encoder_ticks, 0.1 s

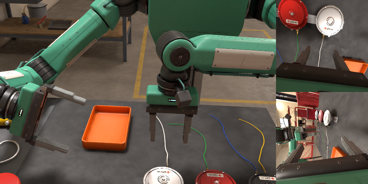R joints 39 44 -14 83 -64 93 -172, 616 -309 999, 0 94 -35, 28 -33 -90, 110. L joints 86 6 -83 85 -100 95 -101, 583 -89 956, 10 0 -100, 0 -100 0, 65. Torso joints 595. Camera 1136 -127 1399, -86 -6 -51, -7 100 1
2486,2544,1888,2994,1324,3104,86,110,3024,2112,1102,3017,906,3128,893,65,595

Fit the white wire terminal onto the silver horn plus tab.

2486,2544,1888,2994,1324,3104,86,110,3045,2115,1118,3044,928,3152,917,80,595
